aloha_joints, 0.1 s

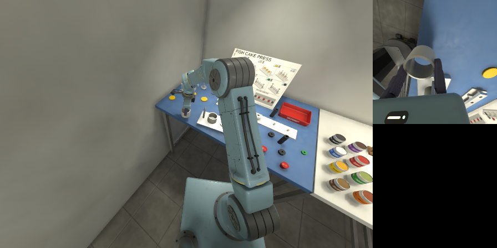R joints -21 42 6 87 -13 56 96, 582 269 78, 0 12 -99, 100 5 0, 56. Torso joints 507. Camera 14 194 637, 61 8 -79, 13 -99 0
[-0.375, 0.741, 0.108, 1.513, -0.219, 0.984, 1.681, 0.78, 0.507]

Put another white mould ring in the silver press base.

[-0.323, 0.643, 0.119, 1.709, -0.185, 0.879, 1.668, 0.64, 0.507]
